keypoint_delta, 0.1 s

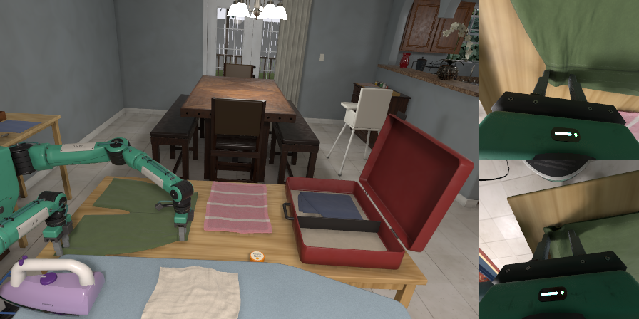R -622 819 924, 1 100 0, -2 0 100, 39. L -189 818 1044, 0 100 0, -1 0 100, 40. Base. Camera 1633, 2 41 91, 100 -6 0

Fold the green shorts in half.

R500503504500500503500500494 L501504505499500494498500503 B500500500
